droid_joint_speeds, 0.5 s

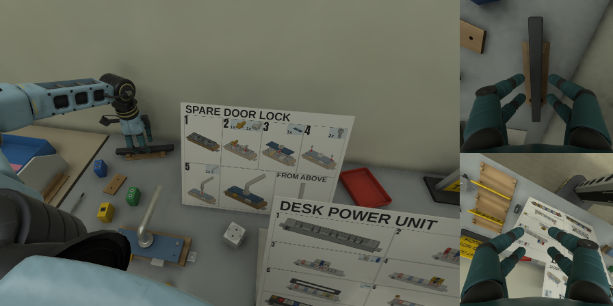R joints 115 80 -81 122 -67 115 93, 341 -319 348, 0 0 -100, -71 71 0, 35, tips 19 -26 131, 19 26 131, -19 26 131, -19 -26 131. L joints 98 83 -121 84 -86 67 34, 411 534 49, 0 0 -100, 83 56 0, 35, tips 19 26 131, 19 -26 132, -19 -26 132, -19 25 132. Torso joints 706. Base. Head 29 50. Camera 120 37 601, 56 30 -77, 48 -88 0

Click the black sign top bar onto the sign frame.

[0.00, 0.00, 0.00, 0.00, 0.00, 0.00, 0.00, 0.68, 0.000, 0.000, 0.000, 0.000, 0.000, 0.000, 0.000, 0.000, 0.000, 0.000, 0.000, 0.000, -0.08, -0.05, -0.02, -0.05, 0.03, -0.09, -0.01, 0.86, 0.000, -0.014, 0.000, 0.000, 0.016, 0.000, 0.000, 0.016, 0.000, 0.000, -0.016, 0.000, 0.000, 0.000, 0.000, 0.000, 0.00, 0.00]
